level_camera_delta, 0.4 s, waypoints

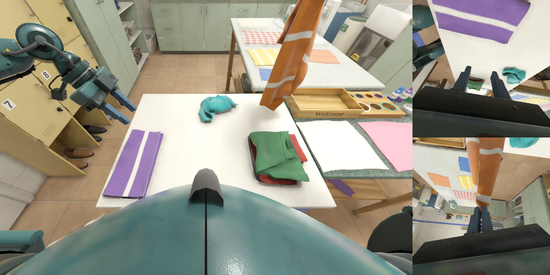R 290 -15 516, 1 71 71, -94 24 -23, 4. L -230 304 330, 48 88 -2, 4 0 100, 45. Base. Head 0 52. Camera 1335, 0 78 62, 100 0 0

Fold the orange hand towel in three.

R493459491512494495496 L500500500499500502500 B500500500 E499499
